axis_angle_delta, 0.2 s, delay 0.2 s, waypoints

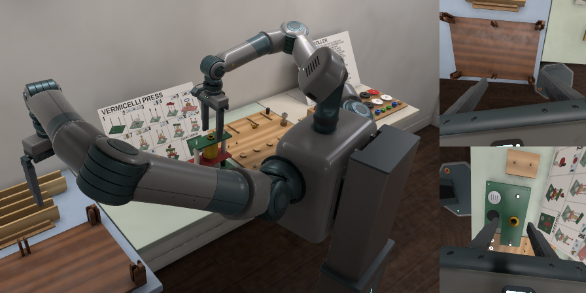R 546 -122 191, 0 0 -100, 98 -22 0, 72. L 501 520 340, 0 0 -100, 0 -100 0, 128. Base. Camera -373 969 1080, 52 -65 -56, -77 -64 3

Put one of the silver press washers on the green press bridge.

right position: -5.2 -6.4 2.0; rotation: -0.09 0.45 0.89 0.3
left position: 0.0 -0.1 0.0; rotation: 0.57 -0.82 0.07 0.1
base: 0.0 0.0 0.0
